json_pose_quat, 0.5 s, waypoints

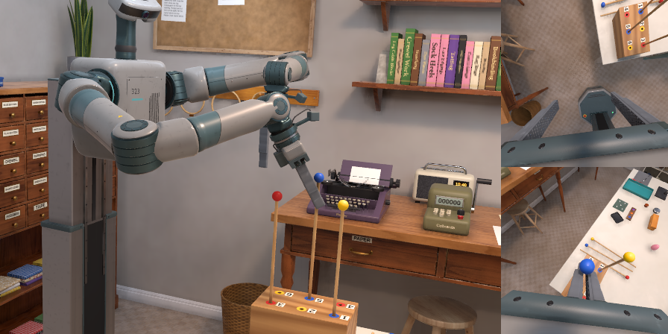R 740 -145 364, 44 23 -87, 47 -88 0, 7. L 509 119 404, 0 0 -100, 0 -100 0, 128. Camera 1140 -1491 705, -39 90 -19, 91 41 5
{"right": {"position": [0.740, -0.145, 0.364], "rotation": [0.062, -0.937, -0.234, -0.251], "gripper": 0.007}, "left": {"position": [0.509, 0.119, 0.404], "rotation": [0.000, -1.000, 0.000, 0.001], "gripper": 0.128}}

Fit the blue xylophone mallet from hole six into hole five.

{"right": {"position": [0.741, -0.146, 0.321], "rotation": [0.061, -0.937, -0.234, -0.251], "gripper": 0.000}, "left": {"rotation": [0.000, -1.000, 0.000, 0.000]}}
